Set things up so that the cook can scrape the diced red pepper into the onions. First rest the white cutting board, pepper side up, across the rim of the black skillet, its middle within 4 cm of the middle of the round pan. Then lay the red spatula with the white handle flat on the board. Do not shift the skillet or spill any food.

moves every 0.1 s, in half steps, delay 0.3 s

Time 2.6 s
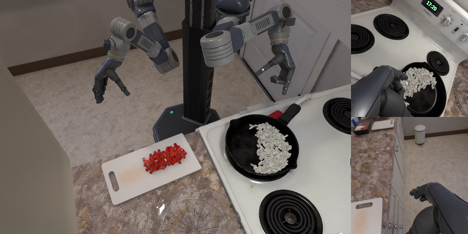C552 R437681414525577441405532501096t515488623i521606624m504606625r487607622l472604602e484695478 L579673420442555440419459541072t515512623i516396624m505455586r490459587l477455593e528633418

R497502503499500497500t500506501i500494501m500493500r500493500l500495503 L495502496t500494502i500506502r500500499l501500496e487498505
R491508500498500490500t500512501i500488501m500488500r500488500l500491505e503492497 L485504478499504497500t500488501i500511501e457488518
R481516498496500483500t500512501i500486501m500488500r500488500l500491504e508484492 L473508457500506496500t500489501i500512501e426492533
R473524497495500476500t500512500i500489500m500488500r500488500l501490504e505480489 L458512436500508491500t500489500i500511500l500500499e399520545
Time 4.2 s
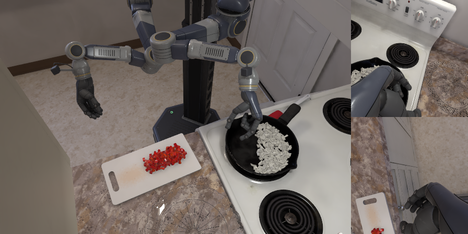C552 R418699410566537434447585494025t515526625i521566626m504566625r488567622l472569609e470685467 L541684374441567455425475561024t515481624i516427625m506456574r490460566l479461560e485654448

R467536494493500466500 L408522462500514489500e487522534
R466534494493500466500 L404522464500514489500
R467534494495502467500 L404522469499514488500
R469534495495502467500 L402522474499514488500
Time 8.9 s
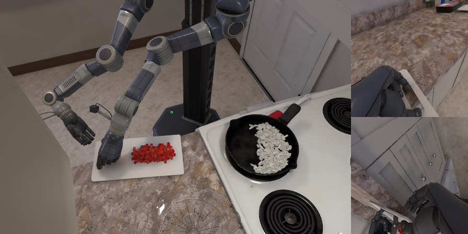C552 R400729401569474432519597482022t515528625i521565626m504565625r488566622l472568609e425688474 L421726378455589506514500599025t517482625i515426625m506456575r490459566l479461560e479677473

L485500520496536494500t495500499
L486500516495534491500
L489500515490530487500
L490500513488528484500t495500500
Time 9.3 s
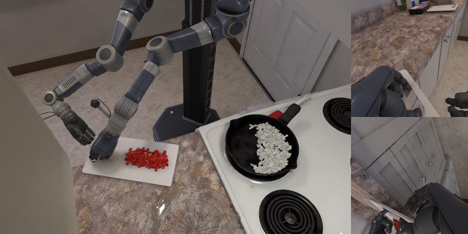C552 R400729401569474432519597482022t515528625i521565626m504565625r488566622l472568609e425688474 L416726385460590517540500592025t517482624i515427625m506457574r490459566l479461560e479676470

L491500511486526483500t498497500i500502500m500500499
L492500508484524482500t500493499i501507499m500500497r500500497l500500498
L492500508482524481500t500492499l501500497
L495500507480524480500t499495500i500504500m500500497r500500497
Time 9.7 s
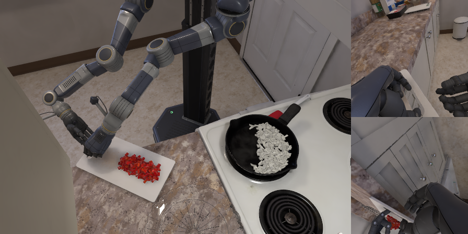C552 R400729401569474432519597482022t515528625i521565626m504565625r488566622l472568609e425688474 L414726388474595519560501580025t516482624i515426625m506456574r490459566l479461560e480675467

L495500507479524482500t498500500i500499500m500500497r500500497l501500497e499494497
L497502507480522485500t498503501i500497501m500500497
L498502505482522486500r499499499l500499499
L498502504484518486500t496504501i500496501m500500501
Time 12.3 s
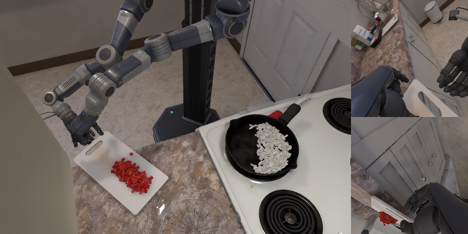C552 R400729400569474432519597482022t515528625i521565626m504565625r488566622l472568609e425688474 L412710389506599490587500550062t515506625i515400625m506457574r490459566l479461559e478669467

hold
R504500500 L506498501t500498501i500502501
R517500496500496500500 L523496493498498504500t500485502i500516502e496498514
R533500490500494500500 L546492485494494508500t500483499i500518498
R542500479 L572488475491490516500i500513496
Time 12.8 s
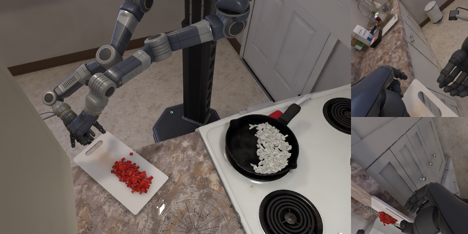C552 R400729400569474432519597482022t515528625i521565626m504565625r488566622l472568609e425688474 L412710389506599490587500550072t515512623i515394623m506457574r490459566l479461559e478669467

R546498470500498500500 L593484467489486519500t500492493i500511485
R546498465 L602484462487486520500t500490486i501511485
R542500464 L604484463487486520500t500490486i501510489e503520519
R535500470 L604484463487484519500t501489489i502510496e503516508
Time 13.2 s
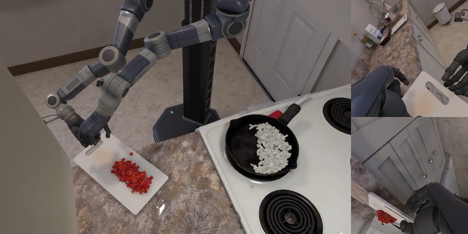C552 R407729397571474435519597483022t515528625i521565626m504565625r488566622l472568609e428688473 L423708384498599485583510555045t515495622i515413621m506457574r490459566l479461559e477671473

R528498477 L603484464488484517500t501489495i501506499e505518498
R516500489 L603486469491484516500t501493499i501505500e508520492
R505500498t500504500i500495500m500495500r500495500l500495500 L605486474491484516500t500496499i500503499e508520491
Rt500505500i500494500 L607490481493482512500t500502500i500501500e507516488
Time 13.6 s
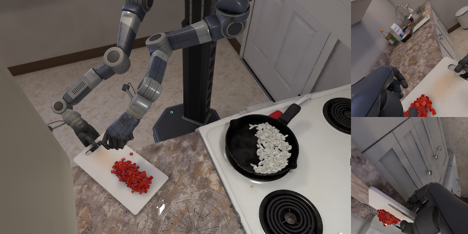C552 R415729390571474435519597483022t515528625i521565626m504565625r488566622l472568609e433688471 L445704375485595474573528562024t516481607i517428608m506457574r490459566l479461559e478677478

R501500503t500505500i500493500m500494500r500494500l500494500 L607490486493482510500t500501500e506512487
Rt500505500i500493500m500494500r500494500l500494500 L607492490495482507500t500499499i500503499e506510485
Rt500505500i500493500m500494500r500494500l500494500 L609492496497480503500t501492498i502509497m500500497r500500497l500500498e507510484
Rt500505500i500498499m500499500r500494500l500494500 L608494502499480502500t500499500i500501500m500499500r500501500l500501500e505508483
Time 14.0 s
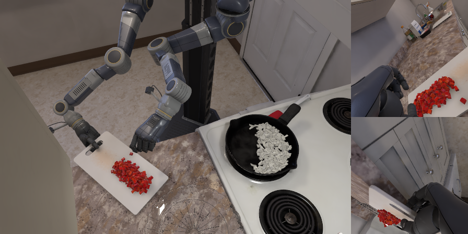C552 R416729389571474435519597483014t515532625i521560626m504561626r488562622l472563609e434687470 L468701370479591465561540568018t517477606i517431607m506457574r490459566l479461559e479681476

Rt500505500i500500499r500494500l500494500 L606496507500480500500t500500501i499496501l500500501e507506479
Rt500507497i499492497m500496498r500498499l501493500 L606496507500478500500m500500502r500500502e509506475
Rt502518492i499484495m500492496r501495498 L606496507500478500500e509502469
Rt504528486i498479492m501489495r501493497 L606494507501480498500e510500463
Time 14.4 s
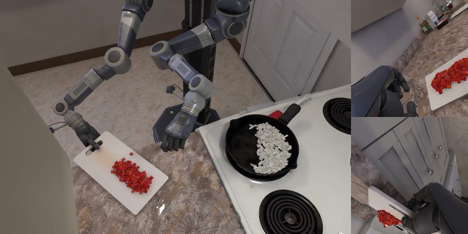C552 R416729389571474435519597483006t515536625i521557626m504557626r487556622l472556610e434688470 L492699369482590460549544576012t517473606i518435606m506456573r490460565l479461559e481683472

Rt504531485r501495498l500498499 L606494507501480498500e514500458
Rm500493497 L606496512500478500500e517502457
R501498503498500499500 L606496516498478499500e519502458
R502496501494500499500i490482492 L606496523501478498500e519502456
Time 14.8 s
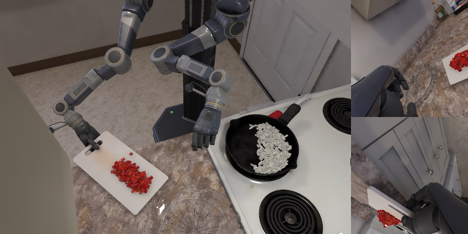C552 R416729389571474435519597483002t517536624i527553626m504554624r488553622l473550610e434688470 L516698370489590457536543582015t517474606i517431607m506457574r490460566l479461560e483684466

R502496501491500500500i490481491l501500500 L603498530501476498500e522502460
R501496503489500500500 L600498535501476498500e524504460
R501492503488500497500 L597498543501476498500e526504461
R502490501486500496500 L596500551501476498500e528504462
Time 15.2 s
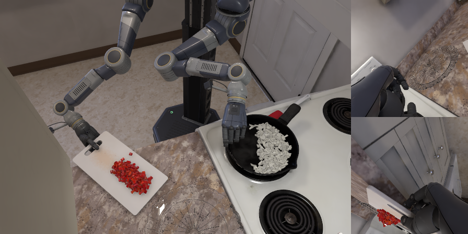C552 R416729388572473435519596481002t517537624i526554626m503554625r488553622l472550609e434687470 L540697374497590456522543587015t517474606i517431607m506457574r490460566l479461560e487684456

R502486501486500496500 L594500554501474498500e529506465
R501474503490500498500 L591500557501474498500e532506462
R503464503493500497500 L590502559500474500500e538504458
R504464500493500495500t502531485i495478489l500499500 L589502561500474500500e546504455
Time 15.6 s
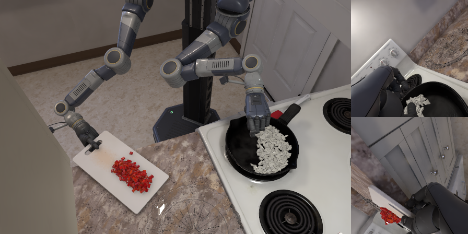C552 R416728388571469438519595474003t517537624i524555627m503555625r488553621l473550609e433688471 L561697383506590457506543590015t517474606i517431607m506457574r490460566l479461560e493685447

R504472502 L589500561500476500500e556504448
R501484503 L585502566501476503500e565502446
L583504569502474505500e574500447
L579508574504476511500e590498445
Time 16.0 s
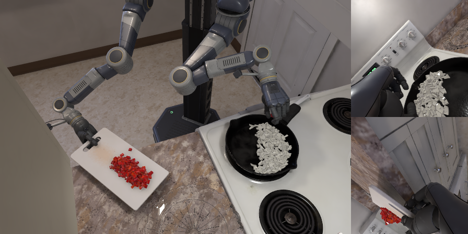C552 R416721388571467438519594471003t516537624i523555626m503555625r488553621l473549609e436686469 L581697396515590459488543589015t517474606i517431607m506457574r490460566l479461560e502686438

R503498503494500493500 L575508579504476515500e606496448
L573510582504476517500e618496456
L569512583503478519500e628496467
L560512581502480521500e626494481
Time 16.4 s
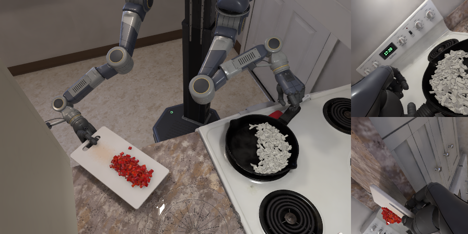C552 R416720388571467438519594471003t516538624i522556626m503555625r488553621l473549609e437685469 L599698412517592464469540586015t517474606i517431607m506457574r490460566l479461560e519686425

L553512578504482521500e619464482
L545512568503484519500e604424478
L532508551502488516500e583418486
L519504532502494510500e548448495
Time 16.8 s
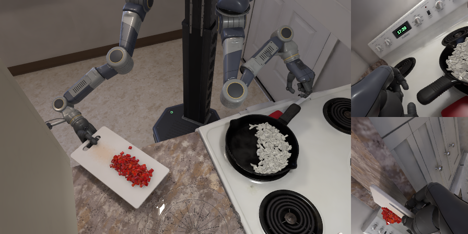C552 R416720388571465439520593471003t516538624i522556626m503555625r488553621l473549609e437686469 L613701430509594468450532580015t517474606i517431607m506457574r490460566l479461560e547685418

hold
L502500505
hold
L501500503500498500500
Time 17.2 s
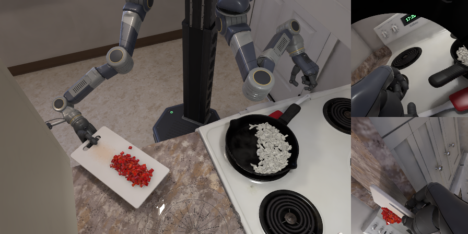C552 R416720388571466439520593471003t516538624i522556626m503555625r488553621l473549609e436686469 L619702439502595469441526577015t517474606i517431607m506457574r490460566l479461560e565670415

hold
hold
R500496504
hold
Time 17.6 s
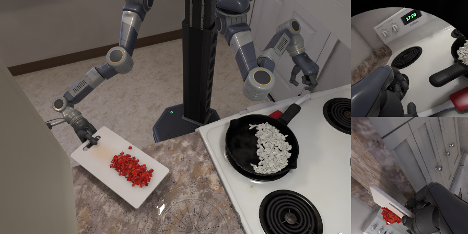C552 R416720388571466439520593471003t516538624i522556626m503555625r488553621l473549609e436686469 L619702439502595470440525576015t517474606i517431607m506457574r490460566l479461560e566670415

hold
R504496502
R509488504495498496500t502530485i497476489m502492497
R518478508496498494500
R531466509496498494500
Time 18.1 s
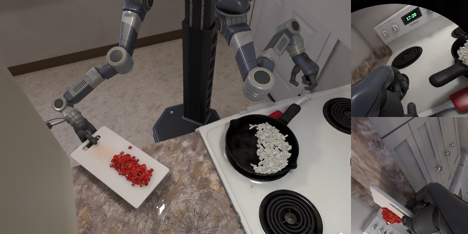C552 R416720389571466439520593471003t516538624i522556626m503555625r488553621l473549609e437686469 L619702439502595470440526576015t517474606i517431607m506457574r490460566l479461560e565670415

R542458510496496494500i498477489m500493497e553480484
R554454511496496494500
R569454511496494494500
R584458508496492494500
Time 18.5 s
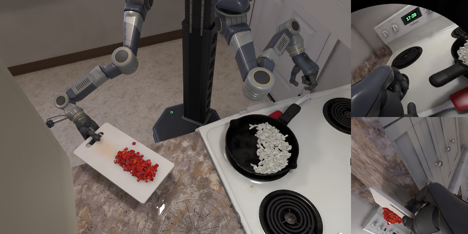C552 R421715390572465440521593471003t515538624i521556626m505556625r488553621l473549609e442685467 L619702439502595470440526576015t517474606i517431607m506457574r490460566l479461560e565670415

R592464505496490494500
R598476500498490495500
R602488497498490495500 L498500504
R603496495496488494500
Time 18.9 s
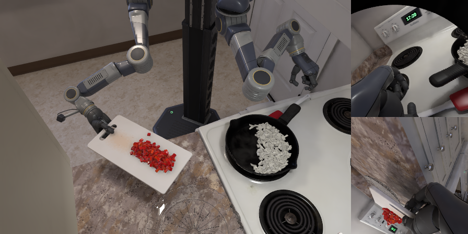C552 R437706392574464443523593472003t515538624i521555626m504555625r488553621l473549609e459681464 L619702439502595470440526576015t517474606i517431607m506457574r490460566l479461560e565670415

R603496495495488496500
R604498498495488496500e562490518
R605500500498490495500
R604498502498490495500
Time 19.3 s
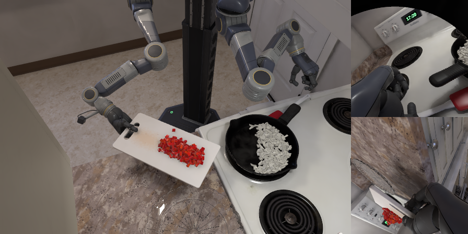C552 R460704391578464449526593474003t515538624i521555626m504555625r488553621l473549609e475679466 L619702439502595470440526576015t517474606i517431607m506457574r490460566l479461560e565670415

R605498505497490497500
R603500508497492497500t504530485i498477489
R602502512498492495500
R603502515498492495500
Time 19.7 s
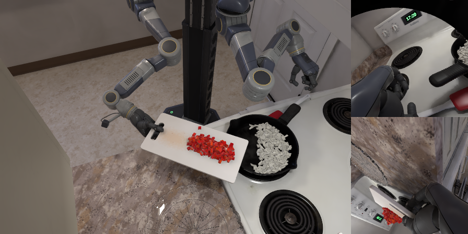C552 R484704390582464455528593477003t515538624i521555626m504555625r488553621l473549609e488678471 L619702439502595470440525576015t517474606i517431607m506457574r490460566l479461560e565670415

R605502515498492495500
R601500518496492494500e542490534
R597500518496492494500
R586502518497492497500
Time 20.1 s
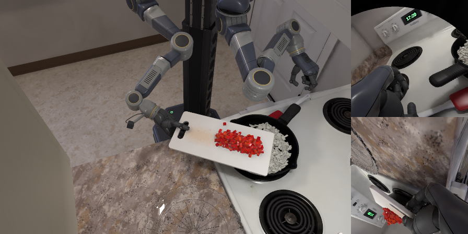C552 R507705393584464460529593479003t515537624i521555626m504555625r488553621l473549609e500678479 L619702439502595470440525576015t517474606i517431607m506457574r490460566l479461560e565670415

R572502514499494497500
R556500512498496495500
R542500510498498495500
R527504508499498497500
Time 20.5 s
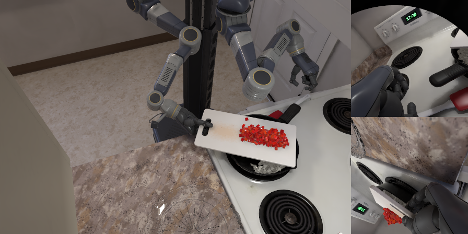C552 R528706396587464466530593480003t515537624i521555626m504555625r488553621l473549609e509676486 L619702439502595470440525576015t517474606i517431607m506457574r490460566l479461560e565670415

R515506506502498501500
R505508504502500501500t505530486i499477490
R499506502501502503500
R498504504505500504500
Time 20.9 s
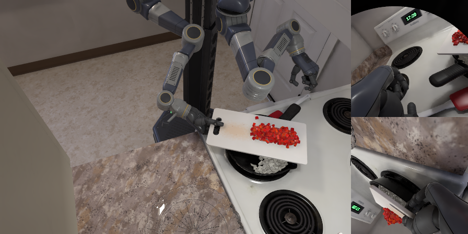C552 R536707398588465467530594481003t515537624i521555626m504555625r488553621l473549609e512676490 L619702439502595470440525576015t517474606i517431607m506457574r490460566l479461560e565670415

R500502504506500507500
R500502504507500510500
R498502504508500512500
R499504502508502512500
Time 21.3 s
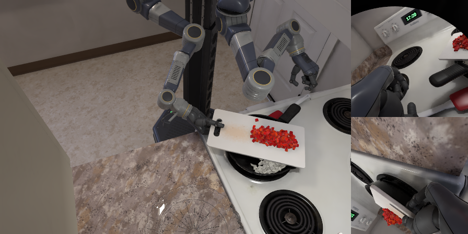C552 R536709398590473465523596485003t515538624i520555626m504555625r488553621l473549609e512676490 L619702439502595470440525576015t517474606i517431607m506457574r490460566l479461560e565670415

R499504502508502512500
R498502504509500510500i499479490m501495498
R498500504506500507500
R497500501503500503500
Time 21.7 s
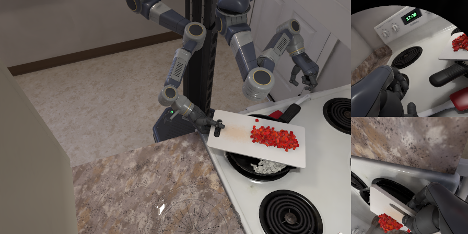C552 R537710398592484463513599490002t514537624i520554626m504554625r488553621l473550609e514675491 L619702439502595470440526576015t517474606i517431607m506457574r490460566l479461560e565670415

Rt505530486i497478489
hold
R498500504
R498500504500500504500t504523491i498483493m500497499r500497499 L499502502
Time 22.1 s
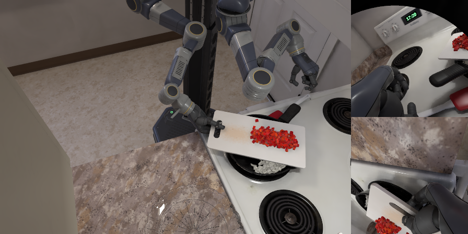C552 R536711398592490463508599494002t515538624i523554626m505554625r488553621l474550610e514675491 L619702439502595470440525576015t517474606i517431607m506457574r490460566l479461560e565670415

Rt501508498i499494498m500499500r500499500l500499500 L497508501499502506500e506496501
Rt500499500i500501500m500501500r500501500l500501500 L495518498501504513500e509486500
Rt500498500i500502500m500502500r500502500l501502500 L493528495501508522500e516480498
Rt500497499i501503499m500503499r500503500l500503500 L491536492502510529500e521484503
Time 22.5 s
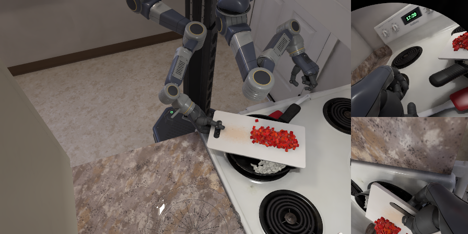C552 R536711398593492463506600494002t515538624i522555626m505555626r488553622l473551610e514675492 L619703439501595470440525576015t517474606i517431607m506457574r490460566l479461560e565670415

Rt500496500i500504500m500504500r500504500l500504500 L489540491503510532500e522488505
Rt500492500i500513500m500509499r500506499l498516500 L489542491503510532500e522490505
Rt500494501i499509499r500510499l499514499 L486546487502508529500e520480504
Ri499504499m499505500r500507500l500507499 L483550484500506524500e513470499
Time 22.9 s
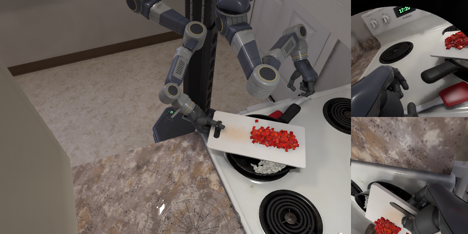C552 R536711398593492463506600494008t515535624i522558626m505558625r488557622l474554610e514675492 L617710437481594472442513580015t517474606i517431607m506457574r490460566l479461560e568667415

Rl500503499 L478550480501504513500e502462496
R497500503i500498500m499500500l499501500 L477546479e492462494
R480502506502500501500e500492496 L481536487e490484498
R460500511503500503500e497494492 L493528497500500500500e498504499
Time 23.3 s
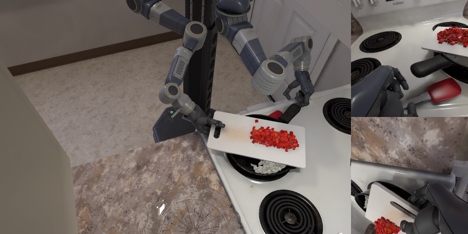C552 R536711398592492463506600494023t515528625i521567625m504566625r488566621l473567609e514675492 L613720433461588474445500584015t517474606i517431607m506457574r490460566l479461560e573663416

R445498511505500504500 L497522501
R435500513507500505500t500496500i500504500m500504500r500504500l500504500 L499520502t501496500i501504500
R430492506505502504500
R428486495502502501500t500497500 Li501504501
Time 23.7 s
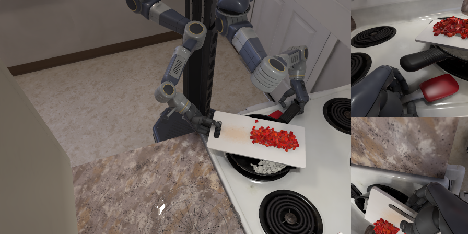C552 R531711399593494463505600496023t515528625i521565625m504566625r488566622l472568609e514674491 L610728430460588474446499584015t518474606i517431607m506457574r490460566l479461560e572659415

R426476479499502497500 Li500504501
R423464466496504494500 Lt498498501i500505500
R421458461497506492500 Lt498498501i500505500
R421460461497506492500 Lt498497501i500505500
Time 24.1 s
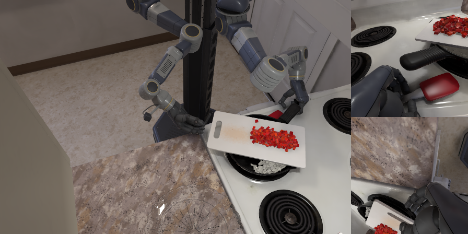C552 R515709399592497461503600498030t515524625i521569625m504570625r488570622l472572609e510674486 L610728430461588475446500584010t519471605i518435608m506457574r490460565l479461560e572660415

R423460462497506492500 Lt499497501i501505500
R427462463497506492500 Lt499497501i501505500
R444470473496504494500 Lt498497501i500501500
R462480483497504497500e469484480 L498514504t498500500i500502499
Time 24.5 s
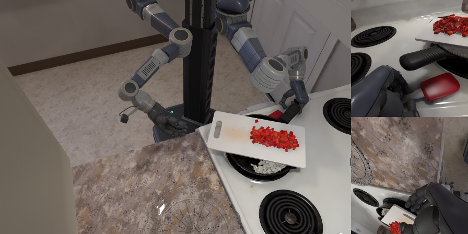C552 R497700390590491457509600496030t515524625i521569625m504570625r488570622l472572609e499671475 L610728430461589475446500584004t519469606i518441608m507457574r490460564l479461560e571660415

R482490492 Lt499498499i501505497m500500499r499500500l500500499
L498512504t499495498i501507496m500500497r500499498l500500497
L498504504t499494497i501508495r500500497
R502500501 L498494504t499494497i501507496m500500497r500500497l501500497
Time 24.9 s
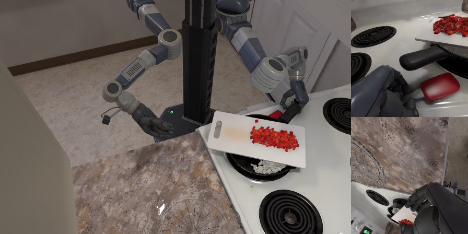C552 R485694384588486455512599493030t515524625i521569625m504570625r488570622l472572609e489667468 L610728430461589475446500584002t519467606i518443608m507457574r490460564l479461560e572660415

L499484508m500500497r500500497e508484501
L500476515t500495498i501506497m500500497r500500497l501499498e516470503
L501472529498500499500t500498498i501504498m500500497l500500498e529468508
L501472538495500498500t500499498i501503498m500500497r500499498l500500498e541464516
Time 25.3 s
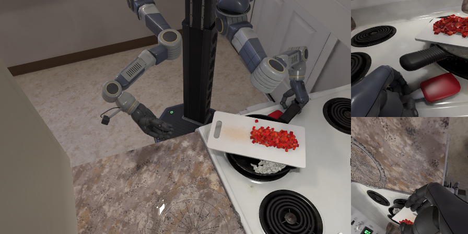C552 R486694384588486455512599494030t515524625i521569625m504570625r488570622l472572609e489667468 L610728430460588475446499584001t518466606i519444608m507457570r490459561l479461556e571660415

L503470528488500493500m500500497l500499498e542460519
L501470513482500490500m500499498e536456518
L498474504484500491500i500503499e526460516
L498484504490500493500e517474512
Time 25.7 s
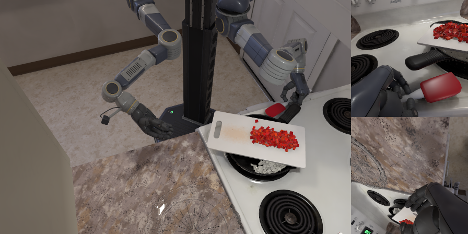C552 R485694384588486455512599494030t515524625i521569625m504570625r488570622l472572609e489667468 L610722436462588472445503584001t518466606i519444608m507456567r490459558l479460553e577653417

L499492502e509488508
L499496502498502499500e502496501
Le500500500
hold
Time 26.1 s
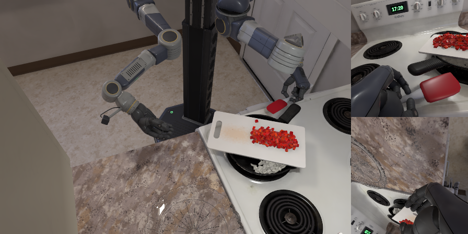C552 R485694384588486455512599494030t515524625i521569625m504570625r488570622l472572609e489667468 L610717436468587464446514583002t518466606i518443608m507456565r490458558l479459553e583645421

hold
hold
hold
L498502504
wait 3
